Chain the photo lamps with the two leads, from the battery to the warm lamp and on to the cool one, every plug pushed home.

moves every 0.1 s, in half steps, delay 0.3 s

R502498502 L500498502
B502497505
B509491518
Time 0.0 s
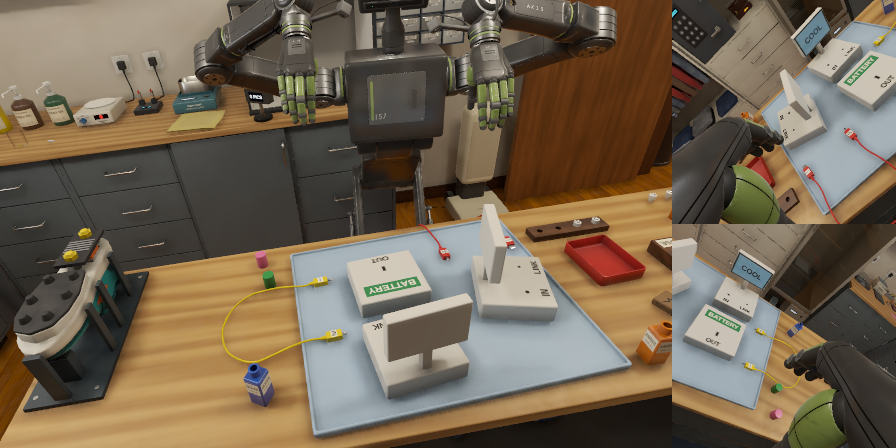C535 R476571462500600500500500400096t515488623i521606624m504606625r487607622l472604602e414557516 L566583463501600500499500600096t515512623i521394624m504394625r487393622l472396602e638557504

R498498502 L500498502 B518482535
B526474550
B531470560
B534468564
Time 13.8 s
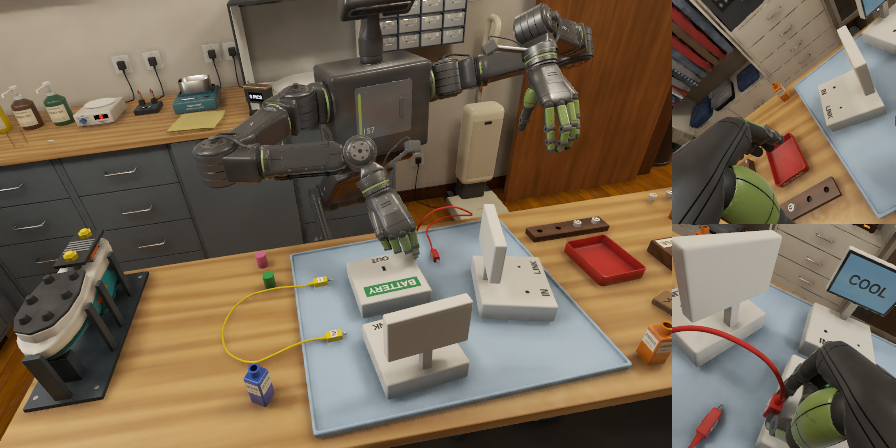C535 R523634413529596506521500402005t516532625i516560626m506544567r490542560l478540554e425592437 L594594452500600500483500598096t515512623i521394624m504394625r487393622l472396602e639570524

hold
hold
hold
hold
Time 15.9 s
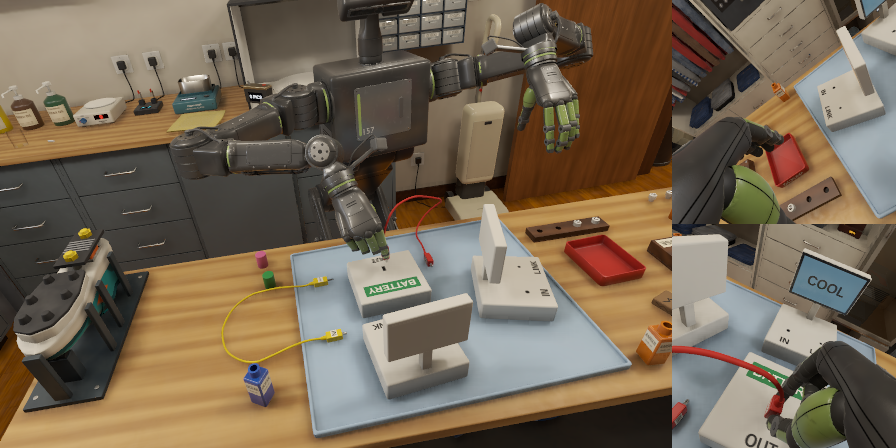C535 R507630406532595504520497402005t514532624i516559625m506545564r490542557l478542551e410591446 L594594452500600500483500598096t515512623i521394624m504394625r487393622l472396602e639570524

hold
hold
hold
hold
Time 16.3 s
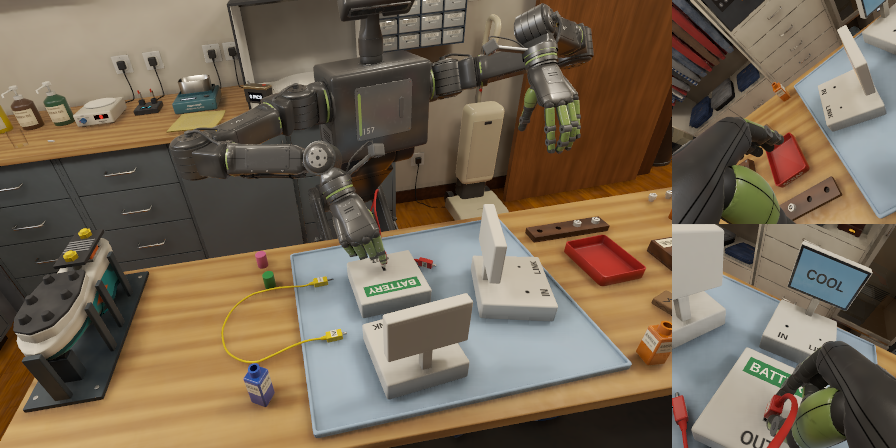C535 R507631407532595504520497402005t515532624i516559625m507545563r490543556l478542551e410592447 L594594452500600500483500598096t515512623i521394624m504394625r487393622l472396602e639570524

hold
hold
R501504496502502502500
R503506494501504504500
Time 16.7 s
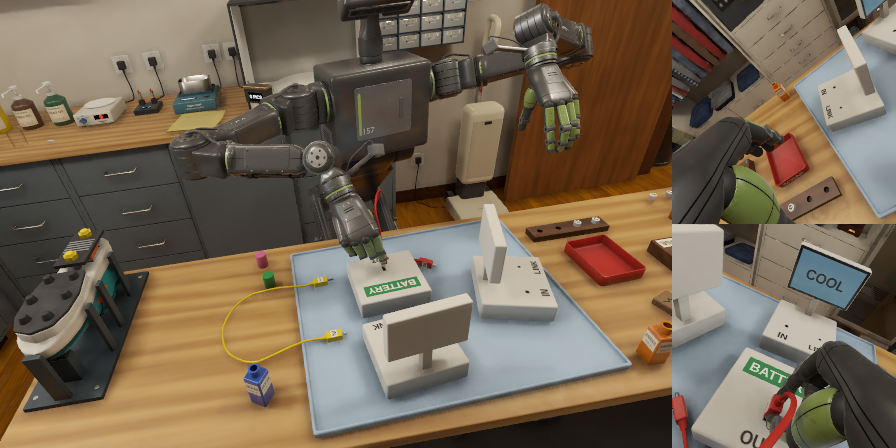C535 R507631407532595504520497402005t515533624i516559625m507545563r489543556l478542551e410592447 L594594452500600500483500598096t515512623i521394624m504394625r487393622l472396602e639570524

R503508494503506506500
R503510494503506506500
R501510496503504504500
R499510496
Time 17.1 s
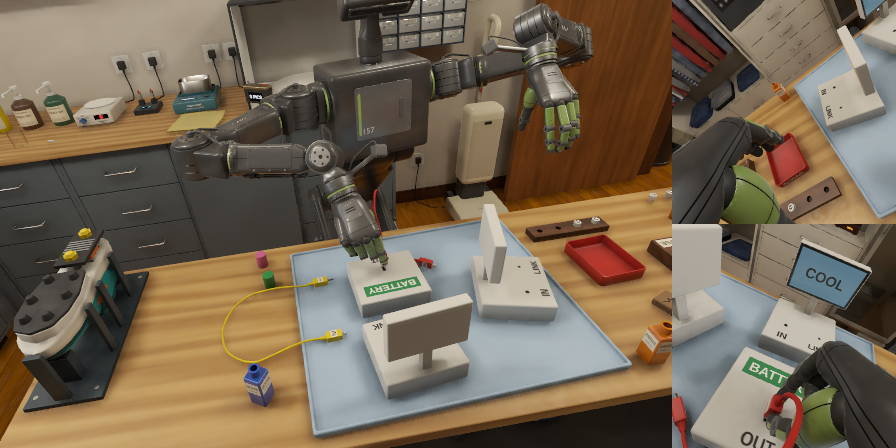C535 R507631406529596504518499402005t515533624i516559625m507545563r489543556l478542551e412592445 L594594452500600500483500598096t515512623i521394624m504394625r487393622l472396602e639570524

R499510496
R498510498
hold
Rt501514496i502486496
